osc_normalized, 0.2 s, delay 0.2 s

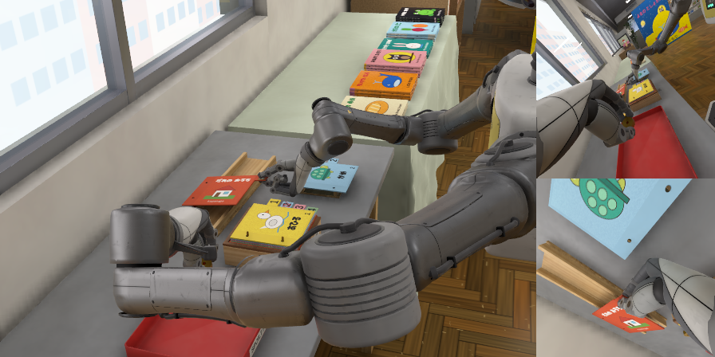R 662 -242 66, 99 1 -15, -15 5 -99, 0, tips 18 45 133, 18 58 135, 7 49 68, -11 47 60. L 554 315 213, 0 -31 -95, -17 94 -30, 16, tips 16 -33 134, 26 -65 135, 7 -65 134, -11 -47 60. Base. Camera 138 1069 816, 32 -82 -47, -94 -34 -5

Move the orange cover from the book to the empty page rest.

[0.003, 0.003, -0.020, 0.000, 0.000, 0.000, 1.00, -0.013, -0.120, 0.081, -0.030, 0.122, 0.099, 0.000, 0.000, 0.000, 0.000, 0.000, 0.000, 0.000, 0.000, 0.000, 0.000, 0.000, 0.000, 0.98, 0.000, 0.000, 0.000, 0.000, 0.000, 0.000, 0.000, 0.000, 0.000, 0.000, 0.000, 0.000, 0.000, 0.000, 0.000]
